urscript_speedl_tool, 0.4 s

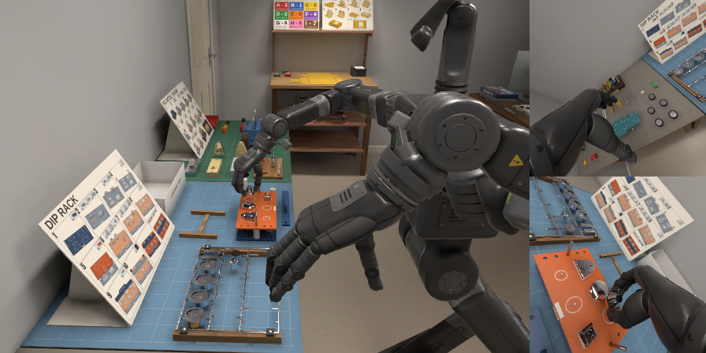R -52 592 1190, 0 100 0, -86 0 -51, 30, tips 15 22 124, 24 67 126, 7 65 125, -10 43 57, -22 42 52. L 74 316 394, 0 100 0, 100 0 -3, 96, tips 15 12 123, 21 -106 124, 4 -106 125, -13 -107 122, -28 -104 102. Base. Camera 687, 0 42 91, 100 0 0

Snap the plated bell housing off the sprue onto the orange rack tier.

speedl(in_tool([-0.034, -0.024, 0.052, -0.01, 0.00, 0.06]), a=5) # right
rq_move(216) # right
set_thumb([0.000, 0.000, 0.000]) # right
set_index([0.000, 0.000, 0.000]) # right
set_middle([0.000, 0.000, 0.000]) # right
set_ring([0.000, 0.000, 0.000]) # right
set_little([0.000, 0.000, 0.000]) # right
speedl(in_tool([0.001, 0.000, 0.000, 0.00, 0.00, 0.00]), a=5) # left
rq_move(0) # left
set_thumb([0.000, 0.000, 0.000]) # left
set_index([0.000, 0.000, 0.000]) # left
set_middle([0.000, 0.000, 0.000]) # left
set_ring([0.000, 0.000, 0.000]) # left
set_little([0.000, 0.000, 0.000]) # left
set_base([0.000, 0.000, 0.000])
